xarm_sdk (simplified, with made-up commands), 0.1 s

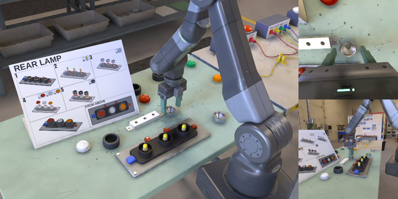R 484 70 895, 0 0 -100, 29 -96 0, 68. Base. Camera -429 561 1700, 74 -32 -60, -38 -92 2
arm.set_servo_cartesian([484.2, 70.4, 894.7, 179.8, 0.3, 16.7])
arm.set_gripper_position(527)
base.move(0.0, 0.0, 0.0)

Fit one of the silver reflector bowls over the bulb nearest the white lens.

arm.set_servo_cartesian([484.6, 70.5, 882.1, 179.8, 0.2, 16.7])
